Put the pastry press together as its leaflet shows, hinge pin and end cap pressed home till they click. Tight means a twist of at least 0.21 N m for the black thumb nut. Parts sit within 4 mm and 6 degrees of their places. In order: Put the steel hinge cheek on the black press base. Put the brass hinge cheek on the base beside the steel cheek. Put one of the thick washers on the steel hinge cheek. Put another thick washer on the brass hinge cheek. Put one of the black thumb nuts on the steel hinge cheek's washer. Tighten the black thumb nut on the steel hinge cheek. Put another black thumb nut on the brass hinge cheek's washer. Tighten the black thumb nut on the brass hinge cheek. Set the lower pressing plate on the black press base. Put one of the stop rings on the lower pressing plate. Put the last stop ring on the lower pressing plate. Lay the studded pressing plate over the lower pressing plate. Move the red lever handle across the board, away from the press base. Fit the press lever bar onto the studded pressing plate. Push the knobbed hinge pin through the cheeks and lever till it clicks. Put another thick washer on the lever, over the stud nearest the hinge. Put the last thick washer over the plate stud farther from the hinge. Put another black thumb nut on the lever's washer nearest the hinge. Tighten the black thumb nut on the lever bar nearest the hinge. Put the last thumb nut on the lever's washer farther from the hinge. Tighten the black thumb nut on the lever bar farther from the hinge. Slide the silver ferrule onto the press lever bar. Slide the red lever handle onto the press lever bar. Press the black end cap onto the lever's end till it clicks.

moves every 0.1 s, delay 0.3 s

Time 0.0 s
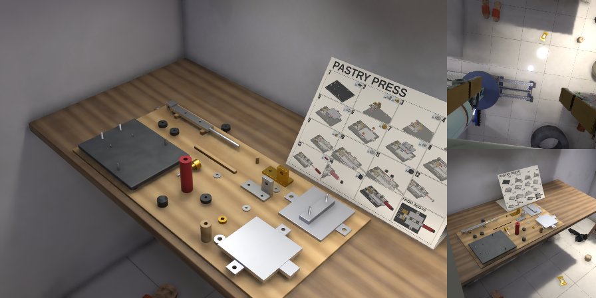C537 R417639337500600500570500429176e339466347

hold
B500495500
B500482500
B500468500
B499459500
B499459500
B500468500
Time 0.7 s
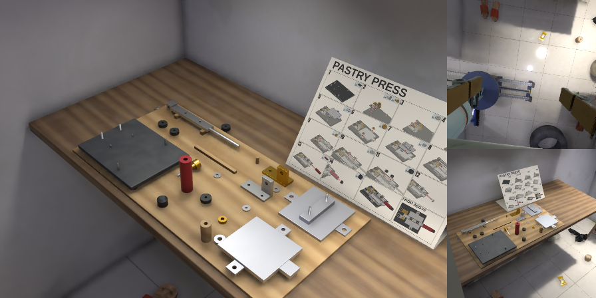C537 R420639334501600499570499429176e341466345

B500484500
hold
hold
hold
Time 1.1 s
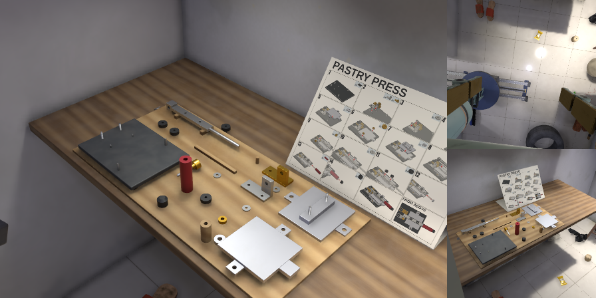C537 R431639322500600500570501429176e353466333

hold
hold
R504500506500500500460
R508500514500500500460
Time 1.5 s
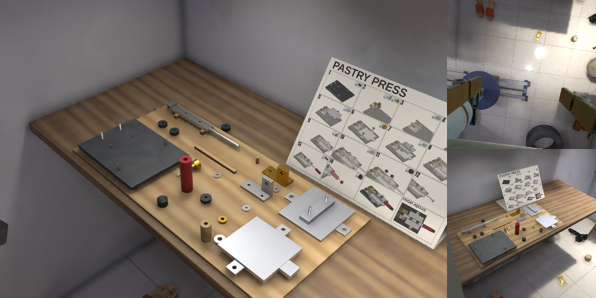C537 R431639323500600500570500429176e353466332

R515500526500500500460
R521500536500500500460
R527500544501500499460
R529501548501500499460
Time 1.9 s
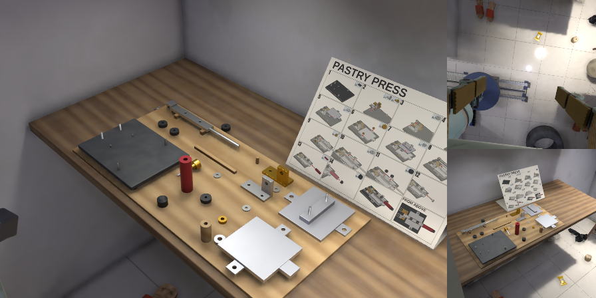C537 R433639327500600500570500429155e354466334

R529500550502500499460
R530501551502500499460
R530501550502500499460
R531500550502500498471
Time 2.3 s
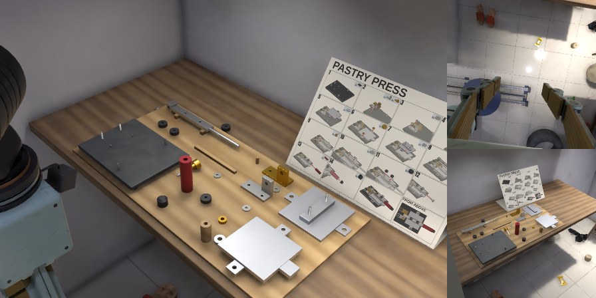C537 R443639343500600499570500429104e361469342

R530500550
R530500550503499498500
R530501550
R530501549503500498500
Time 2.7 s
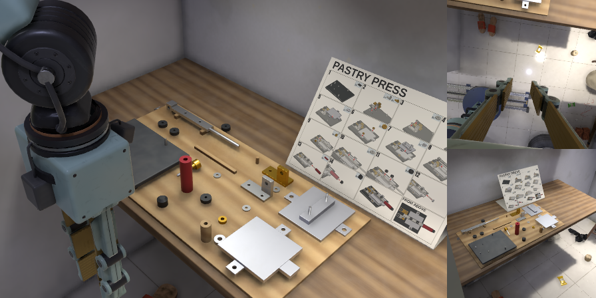C537 R457639368500600499570499429047e369475353

R530501550
R530501550
R530500550502500498500
R530500550
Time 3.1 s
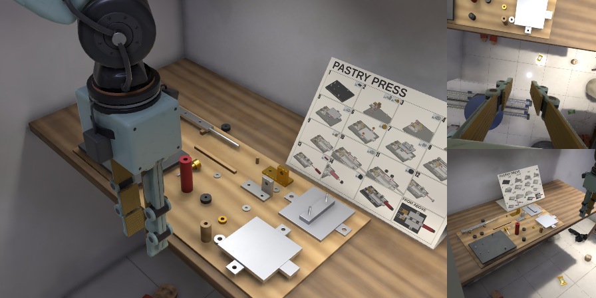C537 R470639390501600500570500429047e378482364

R530501550503500498500
R531502550
R530501550
R530501550502500497500
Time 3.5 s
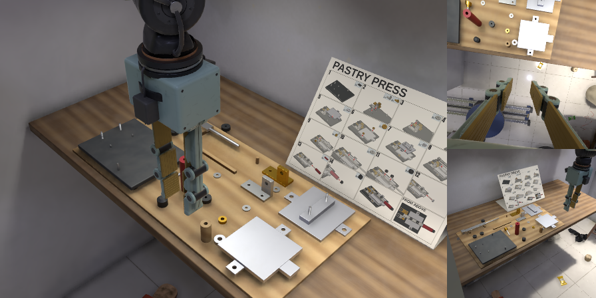C537 R481639409501600501570500429047e386491376

R531506550
R531512549
R531522550
R530529550503500497500
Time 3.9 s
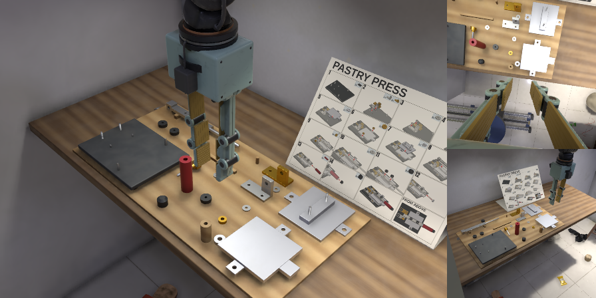C537 R494639431502600502570500429047e395503388

R530534549
R530535547
R528534544
R526532540
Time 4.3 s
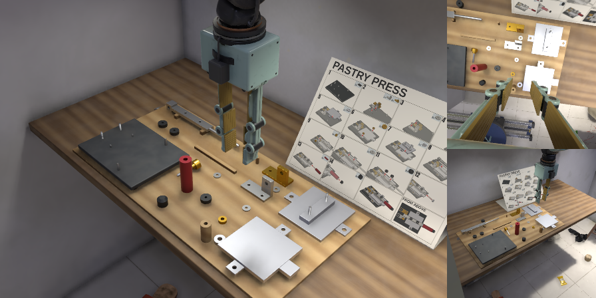C537 R508649455502600502570500429047e406522401

R524530537
R521531532
R516528523502500497500
R510520513
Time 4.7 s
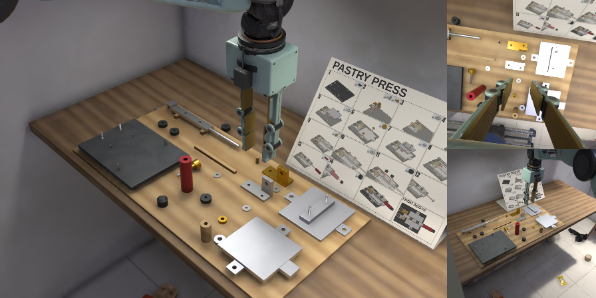C537 R518660472502600502570500429047e415550414

R505510505
R503504501
hold
hold
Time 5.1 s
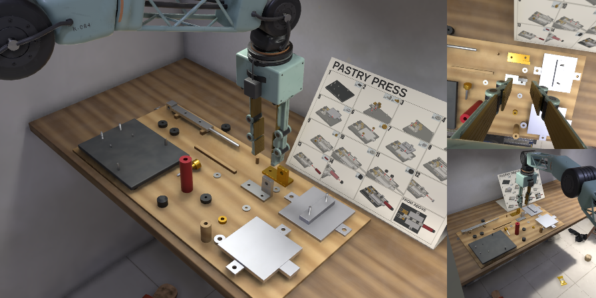C537 R524672483504600503570499429047e420571421

hold
R501505497501500500500
R501510495
R501519496
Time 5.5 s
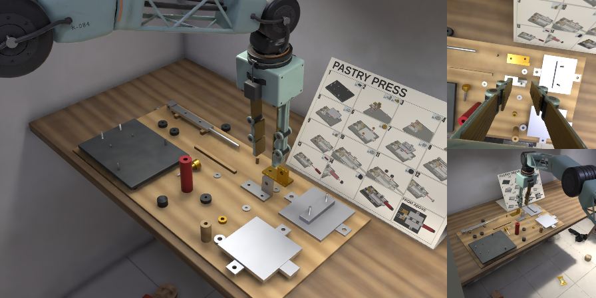C537 R525673483505600504570499429047e420570420

R500524499
R500522500
R500514500
R501505500
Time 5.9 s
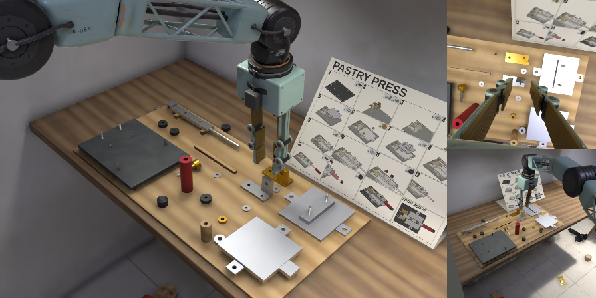C537 R525678481505600505570500429047e421571419

hold
R500500500
hold
hold
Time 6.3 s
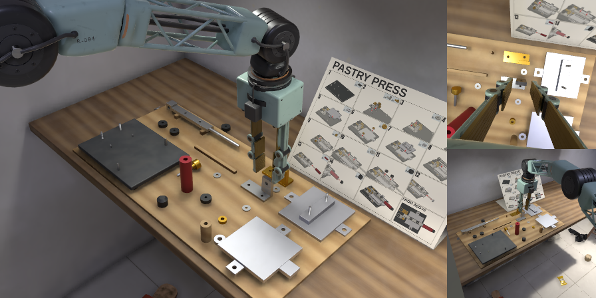C537 R525684481505600505570500429047e421574420

hold
R500502500
R500506500
R500511501
R500515501
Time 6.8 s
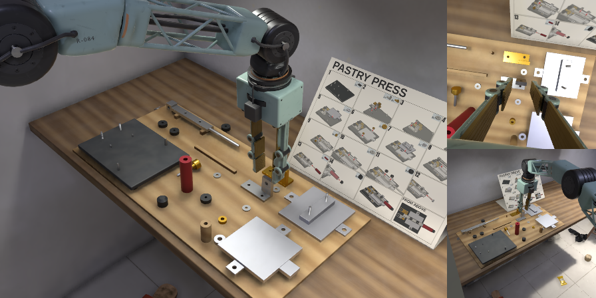C537 R525684481505600505570500429047e421573420

R501518501
R501518501
R501513501
R500506501
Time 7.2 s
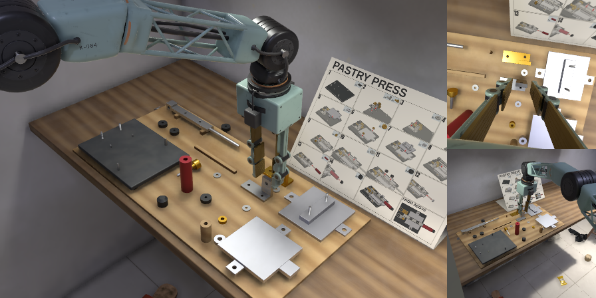C537 R525689481505600505570500429047e422576420

R500502500
hold
hold
R500500500500500500460
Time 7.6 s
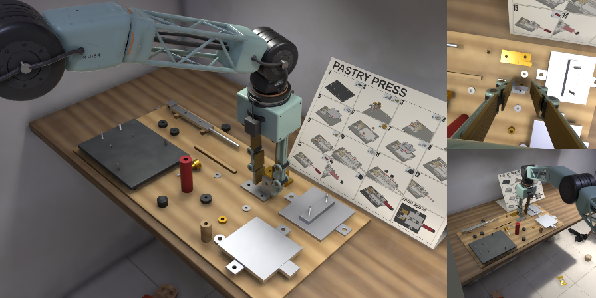C537 R525694482505600505570500429047e422580421

R500500500500500500460
R500500500500500500460
R500500500500500500463
hold
hold
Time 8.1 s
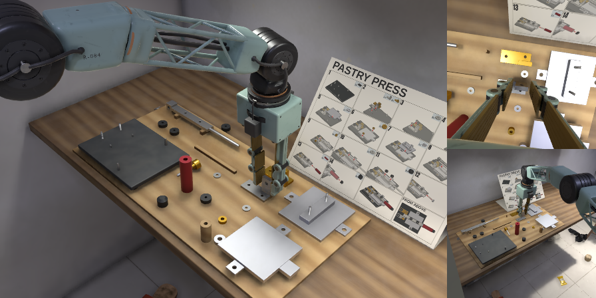C537 R526694482505600505570500429038e422580420

hold
hold
hold
hold
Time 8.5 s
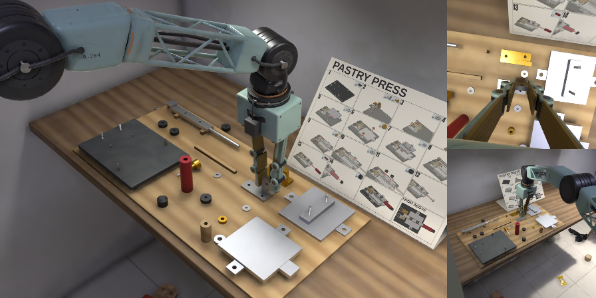C537 R526694482505600505570500429029e422580421

hold
R498491501
R495481503
R485471507
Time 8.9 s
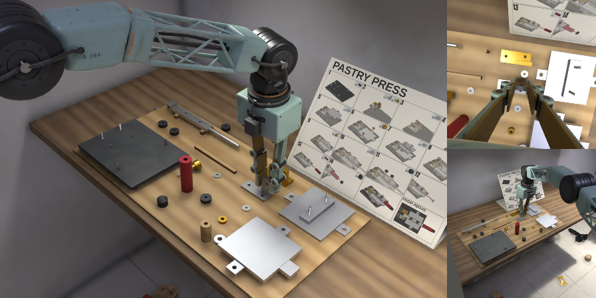C537 R526694482505600505570500429029e422580421

R474470511
R461479517
R453489521
R448498523
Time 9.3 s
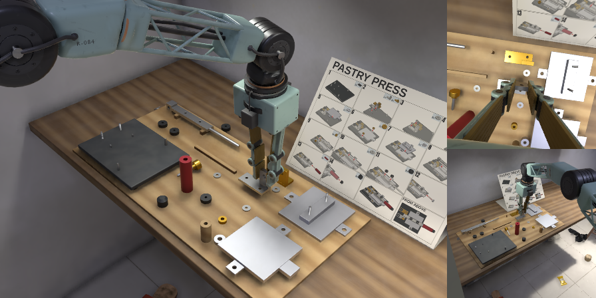C537 R523687483505600505570500429029e420572421

R447498523
R448497523
R448498523
R448499523
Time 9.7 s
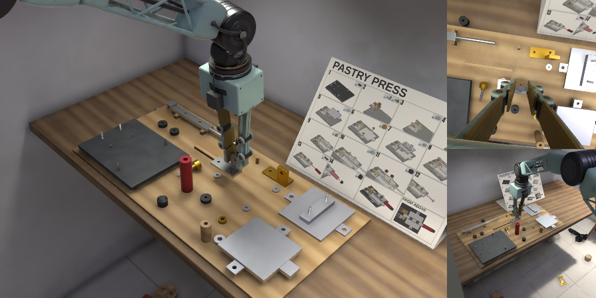C537 R503682492507600505570499429029e408551426

R447499524
R447499524
R448499523
R449499523
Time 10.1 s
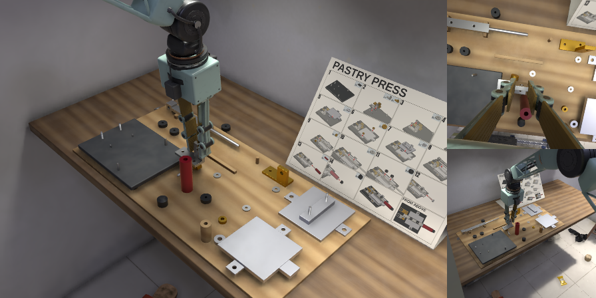C537 R481682502507600505570499429029e396538433

R448499524
R448498524
R448499523
R452499521
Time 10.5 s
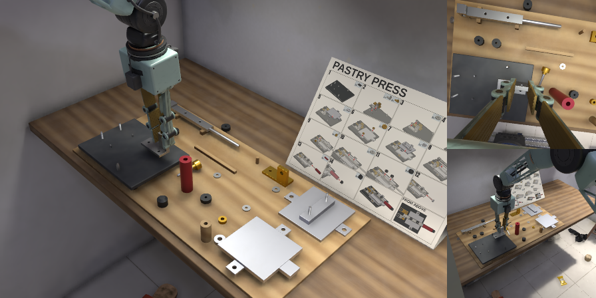C537 R458682512506600505570499429029e384530440

R458499519
R469499514
R481500508
R492499503
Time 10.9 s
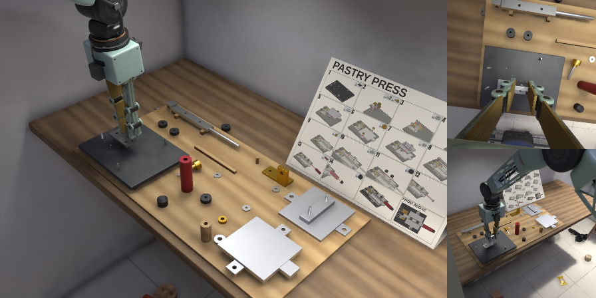C537 R435682522506600505570499429029e371524446

hold
hold
R501500500
R501501501501500500500
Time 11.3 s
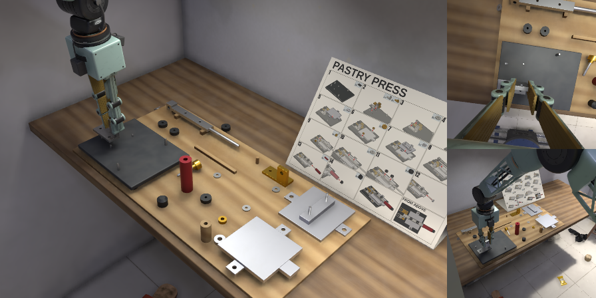C537 R426682526506600505570499429029e366523449

R501502501
R500502500
R500503499
R500504499
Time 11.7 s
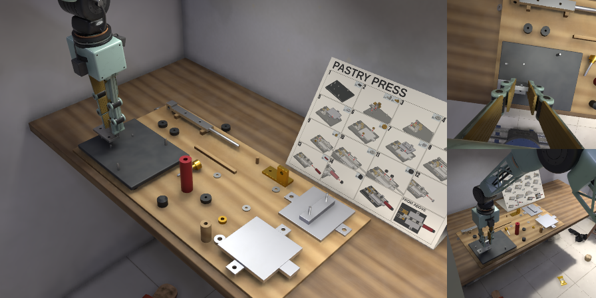C537 R426682526505600505570500429029e367523449

R500505500
R500507500
R500508500
R500508500
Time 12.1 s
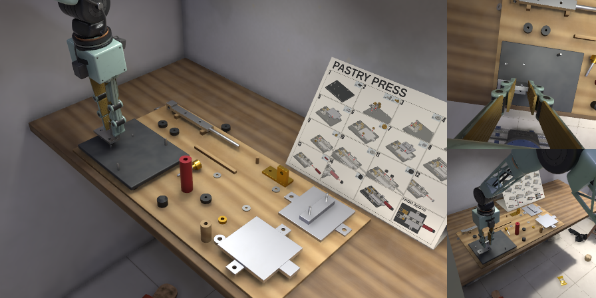C537 R426684526505600506570501429029e367524449

R500506500
R500504500
hold
hold
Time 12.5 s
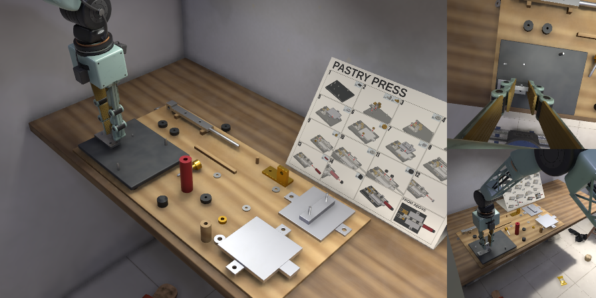C537 R426688526505600505570501429029e368526450

hold
R500500500500500500510
R500500500500500500509
hold
hold
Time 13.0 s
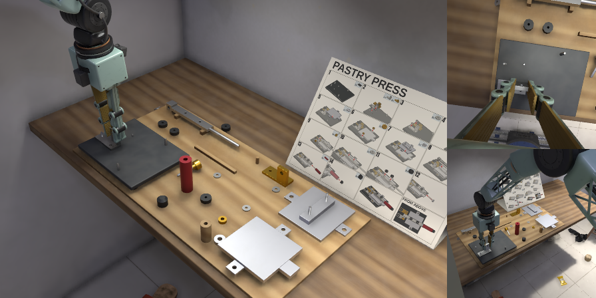C537 R426689526505600506570501429029e368527451

hold
hold
hold
hold
R500493500
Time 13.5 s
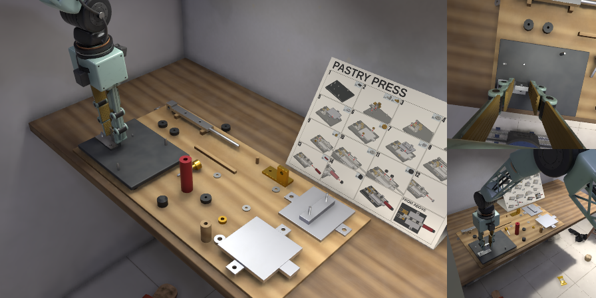C537 R426689526505600506570501429039e368527451

R499485499500500500508
R499479499
R501478498
R509480496
R519483493500500500500
